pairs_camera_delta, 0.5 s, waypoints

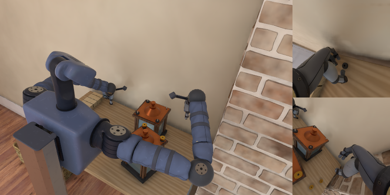R 205 79 1222, -6 76 65, 19 -63 75, 38, tips 15 21 124, 24 73 126, 6 74 126, -10 40 66, -21 39 59. L -265 30 1797, -7 79 60, 29 59 -75, 23, tips 17 -20 107, 16 -74 108, 6 -43 74, -10 -40 66, -22 -39 59. Base. Camera 1994, 7 -79 -61

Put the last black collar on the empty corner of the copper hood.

R: position x=+0 y=+0 z=+0 grip=+1 thumb thumb_x=+0 thumb_y=+0 thumb_z=+0 ring ring_x=+0 ring_y=+0 ring_z=+0 little little_x=+1 little_y=+0 little_z=-1 | L: position x=-1 y=+20 z=+17 rotation rx=+0.7 ry=+0.5 rz=+0.3 grip=+1 thumb thumb_x=+0 thumb_y=+0 thumb_z=+0 index index_x=+0 index_y=+0 index_z=+0 middle middle_x=+0 middle_y=+0 middle_z=+0 ring ring_x=+0 ring_y=+0 ring_z=+0 little little_x=+0 little_y=+0 little_z=+0 | base forward=+0 left=+0 turn_left=+0.0
